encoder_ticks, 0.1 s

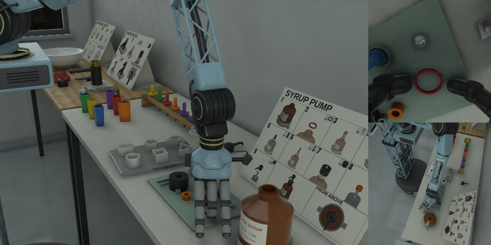R joints 29 61 -29 101 53 32 24, 474 -507 15, 0 0 -100, -43 -90 1, 48, tips 0 -36 158, 30 125 157, 0 35 160, -30 125 157. Torso joints 620. Camera 40 -1246 576, 41 84 -36, 90 -44 0
2372,2744,1715,3202,2648,2412,2322,48,0,-36,158,30,125,157,0,35,160,-30,125,157,620

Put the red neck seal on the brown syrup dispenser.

2373,2744,1717,3204,2649,2410,2320,48,0,-36,158,30,125,157,0,34,161,-30,125,157,620
